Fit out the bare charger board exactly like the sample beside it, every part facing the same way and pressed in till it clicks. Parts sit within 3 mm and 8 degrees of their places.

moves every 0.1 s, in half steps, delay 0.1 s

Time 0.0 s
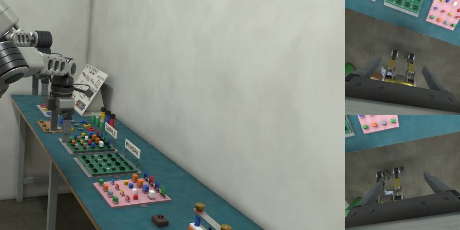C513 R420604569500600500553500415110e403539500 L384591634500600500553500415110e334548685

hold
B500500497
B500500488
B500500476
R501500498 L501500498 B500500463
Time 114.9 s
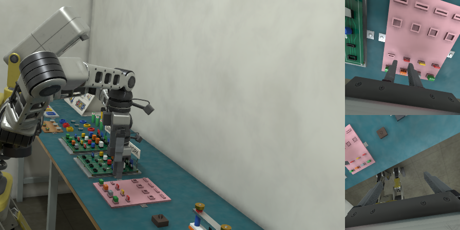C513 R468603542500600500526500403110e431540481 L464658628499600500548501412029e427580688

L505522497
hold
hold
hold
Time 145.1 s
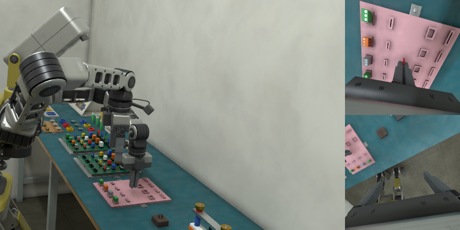C513 R468603542500600500526500403110e431540481 L480665624500600500588501548004e436587677

hold
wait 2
L499506502
L499512502
L500512500
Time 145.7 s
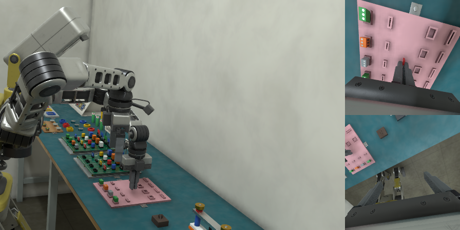C513 R468603542500600500526500403110e431540481 L480666624500600500588500547004e436587677

L500506500
L500502500
L500502500500498500510
hold
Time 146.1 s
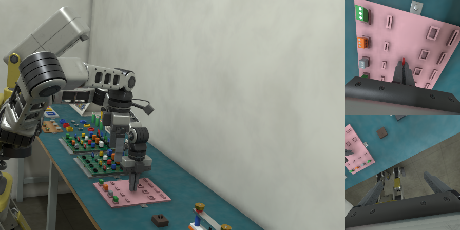C513 R468603542500600500526500403110e431540481 L480667624500600500588500547004e436588676

L500502500500500500500
hold
L500496500
L500486500
L499476502497500497500
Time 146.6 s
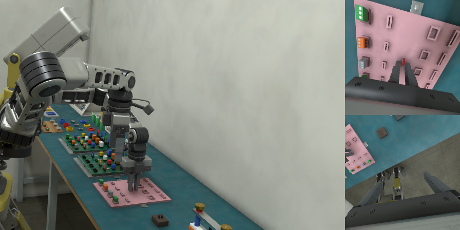C513 R468603542500600500526500403110e431540481 L480667624500600500588500548014e436588676

L496482507480500488500
L492492512460500479500
L492498512443500472500
L493496510438500468500
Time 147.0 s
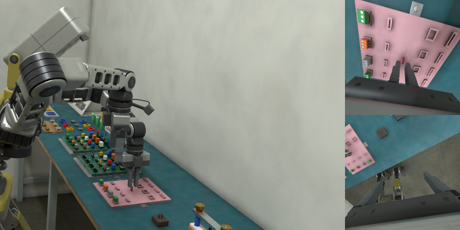C513 R468603542500600500526500403110e431540481 L479664626508599486588500548014e429588685

L493494509437500466500
L493490509437500466500
L493490510438500468500
L494490513442500469500
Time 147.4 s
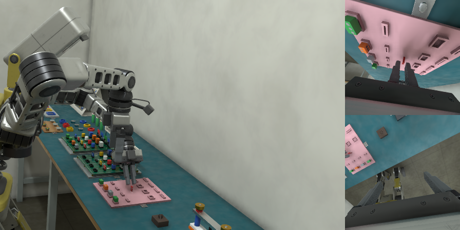C513 R468603542500600500526500403110e431540481 L478663628529578444588501547014e408600702

L496498515459500476500
L496508513477500485500
L496508507490500493500
hold
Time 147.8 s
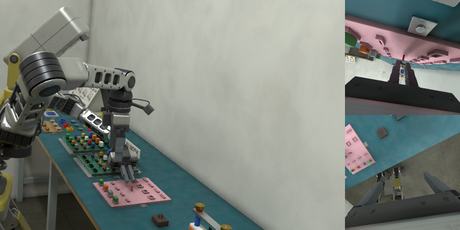C513 R468603542500600500526500403110e431540481 L477662631541551425588500548014e394611705

hold
hold
hold
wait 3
L504504493
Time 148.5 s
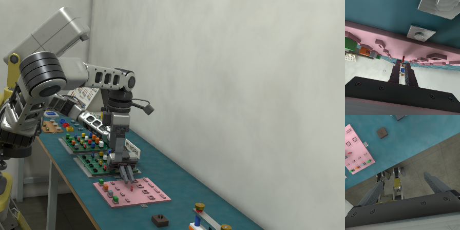C513 R468603542500600500526500403110e431540481 L476663631541550424588500548014e393612705

L508508486500502500500
L509512484500504500500
L509512484
L509510484500502500500
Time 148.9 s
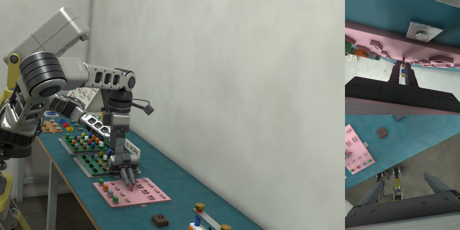C513 R468603542500600500526500403110e431540481 L478665628540550423589500546014e395614703

L508508486500502500500
L505506491
L504504495
hold
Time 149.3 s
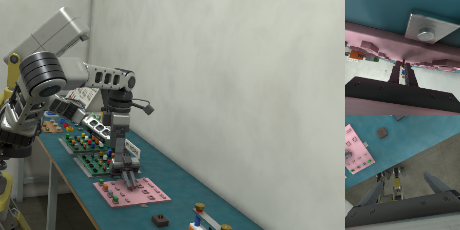C513 R468603542500600500526500403110e431540481 L479666626539550423589500545014e398616702

hold
hold
L500500500500502500486
hold
hold
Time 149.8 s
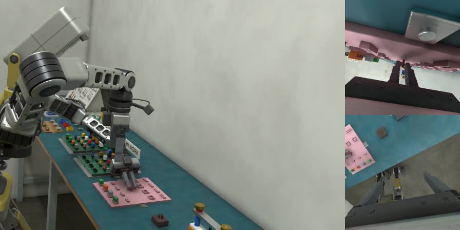C513 R468603542500600500526500403110e431540481 L479666626539550422589500545008e398616702

hold
hold
hold
L500486500
L498472499502500501500
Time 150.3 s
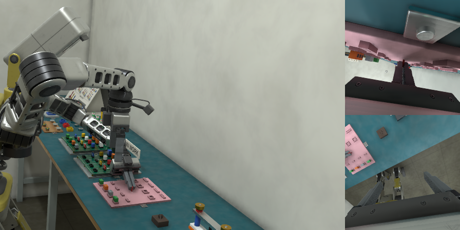C513 R468603542500600500526500403110e431540481 L479666626539550422590500545004e398616702

L495470496511500505500
L490478493523500513500e528434510
L485490494540500521500
L482502497555500528500
